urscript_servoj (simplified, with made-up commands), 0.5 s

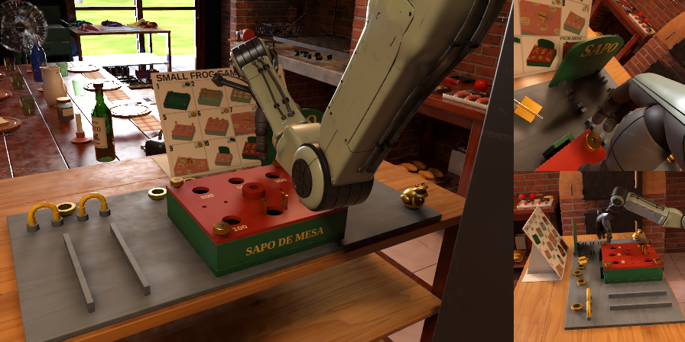R joints -6 23 93 -31 -94 50, 684 -30 139, 0 0 -100, 61 -79 0, 58, tips 20 18 149, 31 94 150, 8 95 150, -13 48 80. Torso joints 830. Base. Camera -288 308 522, 88 -27 -39, -28 -96 3
servoj([-0.1076, 0.3984, 1.6220, -0.5394, -1.6351, 0.8720])
rq_move(127)
set_thumb([0.020, 0.018, 0.149])
set_index([0.031, 0.094, 0.150])
set_middle([0.008, 0.095, 0.150])
set_ring([-0.013, 0.048, 0.080])
set_torso([0.830])
set_base([0.000, 0.000, 0.0000])

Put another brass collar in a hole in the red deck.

servoj([-0.1758, 0.5127, 1.3446, -0.4507, -1.3896, 0.7663])
set_thumb([0.020, 0.017, 0.148])
set_index([0.030, 0.095, 0.149])
set_base([0.000, 0.000, 0.0001])
